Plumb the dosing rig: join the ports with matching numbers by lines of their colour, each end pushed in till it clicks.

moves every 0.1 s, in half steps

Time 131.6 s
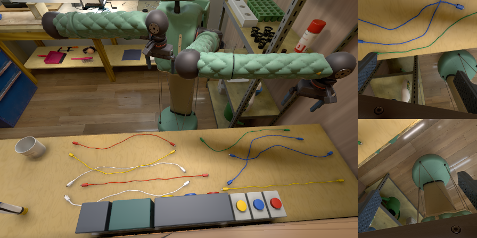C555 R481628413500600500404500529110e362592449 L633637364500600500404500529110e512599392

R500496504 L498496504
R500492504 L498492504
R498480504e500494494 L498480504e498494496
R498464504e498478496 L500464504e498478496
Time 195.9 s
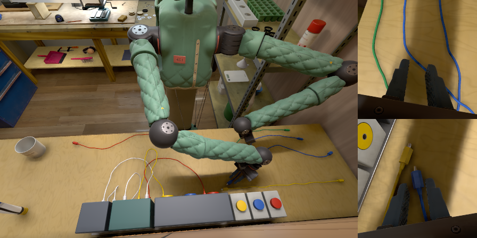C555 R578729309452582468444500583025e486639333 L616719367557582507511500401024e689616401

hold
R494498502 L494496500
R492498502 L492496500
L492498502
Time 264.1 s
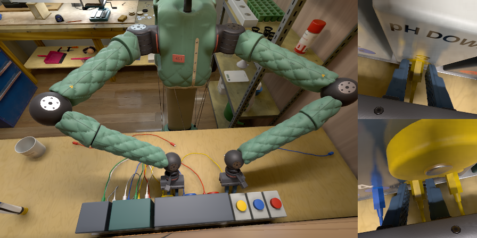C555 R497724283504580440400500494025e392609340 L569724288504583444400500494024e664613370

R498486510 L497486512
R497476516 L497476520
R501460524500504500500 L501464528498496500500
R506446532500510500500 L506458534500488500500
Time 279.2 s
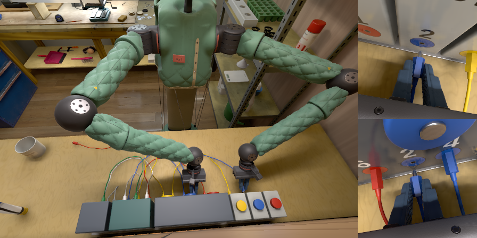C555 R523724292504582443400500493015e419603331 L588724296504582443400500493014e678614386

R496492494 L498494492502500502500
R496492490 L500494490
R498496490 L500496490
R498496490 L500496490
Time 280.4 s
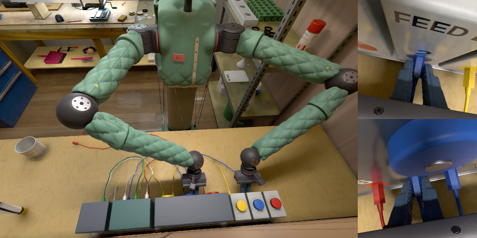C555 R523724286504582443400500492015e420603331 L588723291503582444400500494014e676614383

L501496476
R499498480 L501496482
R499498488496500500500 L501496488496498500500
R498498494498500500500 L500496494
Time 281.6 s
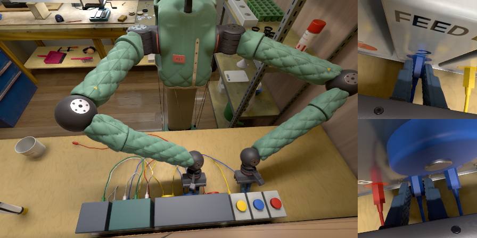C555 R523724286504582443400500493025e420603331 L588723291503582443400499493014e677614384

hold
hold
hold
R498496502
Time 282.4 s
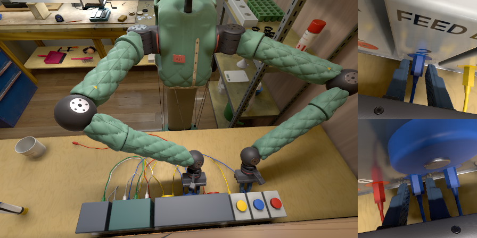C555 R523722287504582443400500493025e419602331 L588722291503582443400499493024e677614384

R487460523500504498500 L491458520500498500500
R476444537500510498500 L487442527500494500500
R456430546500518500500 L474428539500490498500
R436428551500524500500 L462428546500488498500e489476487
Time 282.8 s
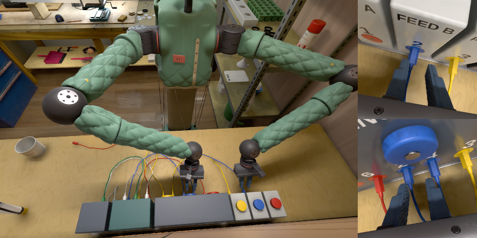C555 R517711294499582443400500502025e414596334 L585711297506582444401500489024e679610387

R417432552500528500500e447460524 L454430548500488500500e483472479
R406440550500528500500e441464527 L448440548500486500500
R400450545500528500500e434470531 L446450545500486500500
R394460545500530500500 L444462545500486500500
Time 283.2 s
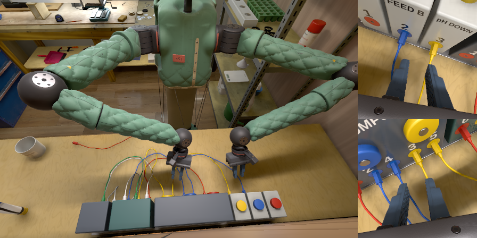C555 R498700304489582444402501521025e400587340 L575699307511582444402499479024e676605383

R390472543500532502500 L442476545500486500500
R388484541500532502500e408536538 L440486545500484498500
R384494541500532500500e402550543 L438494543500484498500
R380500540500532500500 L436498543500484500500
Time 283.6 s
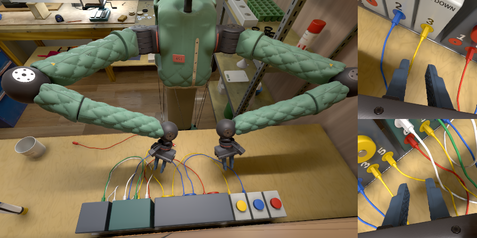C555 R476697312476582448409501542025e380590349 L563697315518582446405500469024e668605374

R382500542500532500500 L436498543500486500500
R386498545500532502500e407550560 L438498545500486500500
R388496547500532502500e403556567 L440498545500484500500
R388500545500532500500e413536570 L440498545500484500500
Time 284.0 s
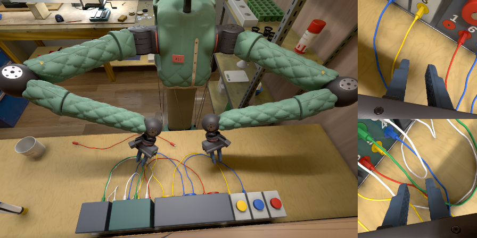C555 R452697321465582454421501561025e361598363 L550697324523582448409500458024e656607364

R388498545500532500500e425514571 L440496545500484500500
R388498545500532502500e426516575 L442498545500486500500
R392498545502530502500e422534584 L444498543500486500500
R392498547502532500500e419548596 L442498543500486500500
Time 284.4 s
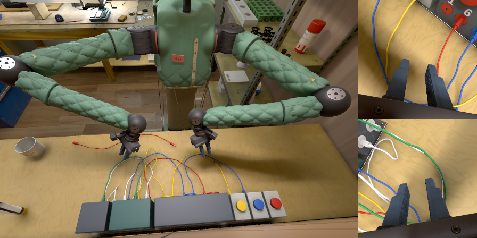C555 R432697328457582462434500575025e344602380 L539697332528582450413500451024e642610354

R390498547500532500500e427540599 L442498543500484500500
R390496543498532502500e437524595 L442498543500484500500
R390496545500530502500e445516596 L442498543500484500500e418504462
R392498547500530502500 L444500545500486500500e404470457
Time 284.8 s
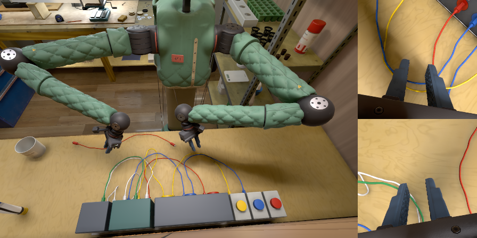C555 R406698339450582474454500589025e329609403 L525697341534582454420500440024e626614345

R394496545500530500500e455522602 L444496543500486500500e394442461
R392498545500532500500 L444496543500484500500e396448465
R390504545500532500500 L442504545502484500500e395460471
R394504543500530502500e473532599 L444504541500486500500e399480477
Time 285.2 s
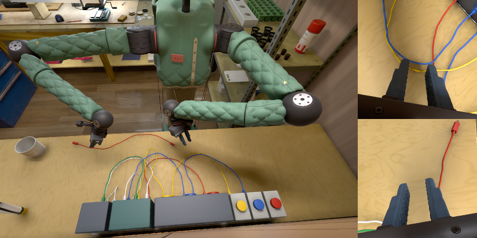C555 R383698347445582486475501597025e320614427 L513698350539582458427500432024e605604338

R398518543500530502500 L446520541500486500500e401496479
R402532541500528502500 L450536540502486500500e399496483
R406544538500528502500 L452546538500486502500e405514485
R410554538500526500500 L454554538500488502500e418544488
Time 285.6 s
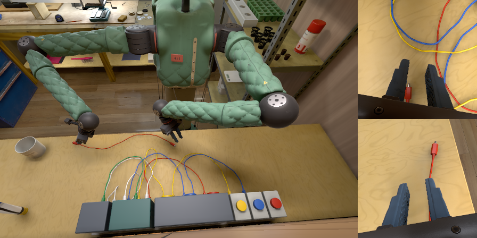C555 R363706356443582497495500600025e316619446 L502705358543582462434500425024e585602335

R410560538500526500500 L454564538500488500500
R412562536500526500500 L454564534500488500500
R426564533500526502500 L461564530500486500500
R439564527500528502500 L469566527500486500500
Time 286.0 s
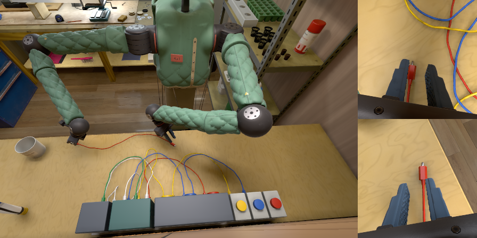C555 R346720362443582508514500599025e315622455 L493719364547582466441500419024e571616334

R461554518500526500500 L481558519500488500500
R479542511500522500500 L491546512500490502500
R496528506500514500500 L498530506500492502500
R502516504500508500500 L500518504
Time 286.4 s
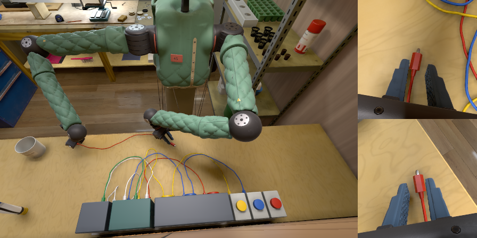C555 R341729364445582516527499596025e315621451 L491728366549582470447500415024e566626334

L502506502
R502500504
hold
hold
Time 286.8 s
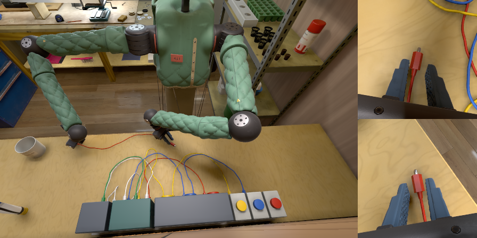C555 R341729364445582516528500596025e316621451 L491729366548582469447500415024e566626334

hold
R502496500
R504494500 L504498502
R506494500 L506498502
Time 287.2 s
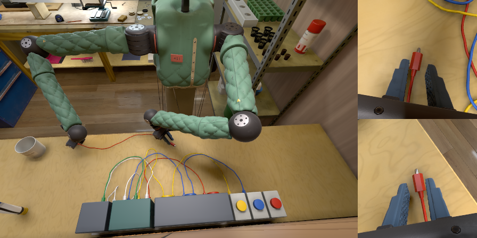C555 R341729364445582516528500596025e316621450 L491729366548582469447500415024e566626334

R506494500 L506498502
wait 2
L502498502
R500498504 L502500502
R498506506 L506508500
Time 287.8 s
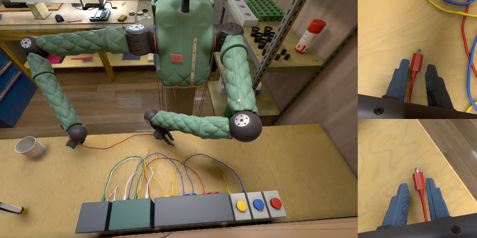C555 R342729364445582516528500596025e316621450 L492729366548582469447500415024e566626334

R494514508500500502500 L510516498500502500500
R492520508 L512520497
R492520508 L512520497500502500500
R494516506 L510516498
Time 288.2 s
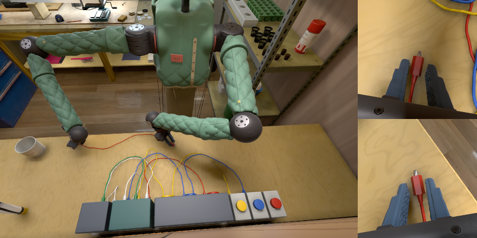C555 R340733365445582516528500596025e316621449 L493733365548582469446500416024e567628334

R498508504 L506510500
R500500502498500500500 L504504502
hold
hold
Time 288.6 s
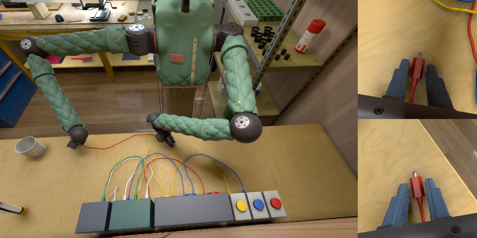C555 R339735365445582516528500596025e316621449 L494735364548582469446500416024e567629334

R502498502500500500475 L502500502500500500475
hold
hold
hold
